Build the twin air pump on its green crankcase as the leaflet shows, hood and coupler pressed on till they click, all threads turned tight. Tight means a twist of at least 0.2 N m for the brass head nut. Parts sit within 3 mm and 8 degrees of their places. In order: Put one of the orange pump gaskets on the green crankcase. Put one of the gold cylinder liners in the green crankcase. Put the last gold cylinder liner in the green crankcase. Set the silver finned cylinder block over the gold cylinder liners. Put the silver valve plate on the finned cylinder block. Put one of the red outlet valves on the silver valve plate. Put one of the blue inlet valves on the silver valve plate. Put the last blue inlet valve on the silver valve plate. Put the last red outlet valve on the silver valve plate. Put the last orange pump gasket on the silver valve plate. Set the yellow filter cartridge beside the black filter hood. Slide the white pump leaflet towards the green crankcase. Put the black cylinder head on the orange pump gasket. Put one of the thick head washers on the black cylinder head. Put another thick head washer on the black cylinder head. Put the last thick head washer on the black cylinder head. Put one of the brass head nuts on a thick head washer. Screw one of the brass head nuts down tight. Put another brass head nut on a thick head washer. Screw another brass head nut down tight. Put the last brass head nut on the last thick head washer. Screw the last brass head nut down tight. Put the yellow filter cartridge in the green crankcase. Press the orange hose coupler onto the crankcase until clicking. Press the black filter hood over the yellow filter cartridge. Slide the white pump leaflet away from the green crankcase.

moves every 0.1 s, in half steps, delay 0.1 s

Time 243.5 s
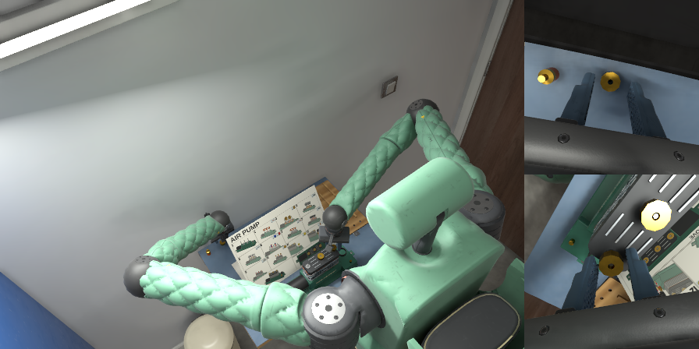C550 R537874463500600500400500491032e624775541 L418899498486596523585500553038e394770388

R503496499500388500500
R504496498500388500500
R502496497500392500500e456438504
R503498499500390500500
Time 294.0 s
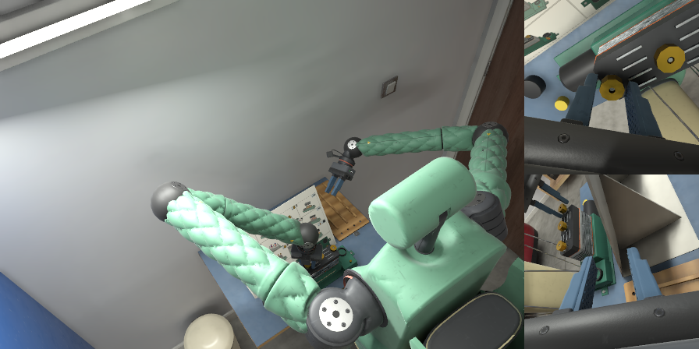C550 R539860520448550431452550572035e684795521 L510874446500600499600500500032e413743424

L501498498502388501500e467566459
L501498496500388500500
L499498497500388500500
L499500497501388498500e477568456
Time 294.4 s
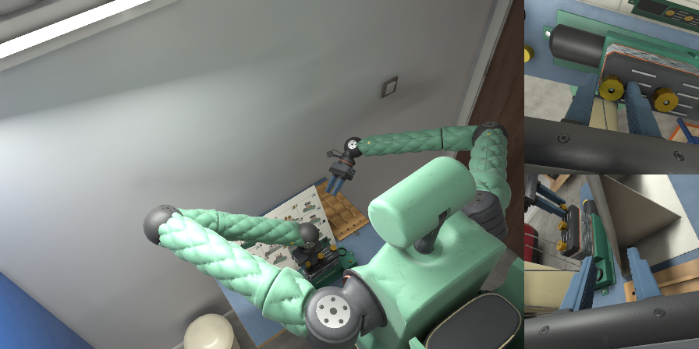C550 R539860521447550431452550572035e684795521 L510874447500600500576500565032e407753417

L499498497503390499500
L499498497500388500500e482558462
L499498497500388500500
L499498497500390500500
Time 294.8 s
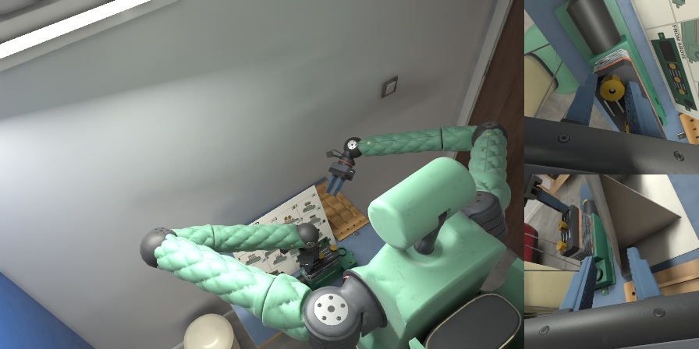C550 R539860520448550431452550572035e684795521 L510874447500600500495500600032e402770406

L501500496500390500500e491558463
L499500497502390501500
L501498498502388501500e498554470
L499498497500390500500
